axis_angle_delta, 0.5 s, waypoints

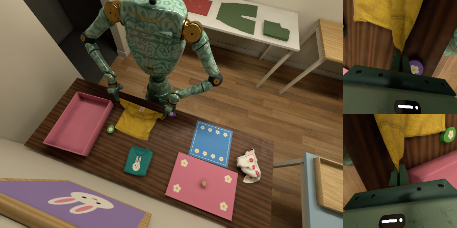R 344 -233 54, 40 21 -89, 91 0 41, 3. L 344 189 53, 39 -22 -89, -92 0 -40, 4. Base. Camera 811 346 1124, -42 -10 -90, -32 95 5

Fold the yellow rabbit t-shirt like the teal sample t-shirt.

right position: -2.1 0.1 -2.3; rotation: -0.82 0.15 -0.55 0.9; gripper: 0.5
left position: -2.0 0.0 -2.3; rotation: 0.95 -0.01 0.32 1.0; gripper: 0.4
base: 0.0 0.0 0.0
